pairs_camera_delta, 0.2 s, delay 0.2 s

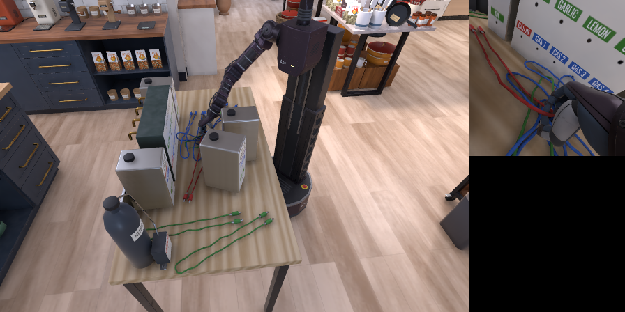R -155 -115 1402, 6 82 57, -96 21 -20, 0, tips 14 27 90, 17 41 91, 5 36 60, -8 34 53, -18 33 48. Base. Camera 1830, 0 -70 -71

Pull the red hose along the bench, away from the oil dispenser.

position x=+1 y=-8 z=-8 thumb thumb_x=+1 thumb_y=+7 thumb_z=-2 index index_x=+0 index_y=-6 index_z=-4 middle middle_x=+0 middle_y=+0 middle_z=-3 ring ring_x=+0 ring_y=+0 ring_z=-3 little little_x=+1 little_y=+0 little_z=-2 | base forward=+0 left=+0 turn_left=+0.0
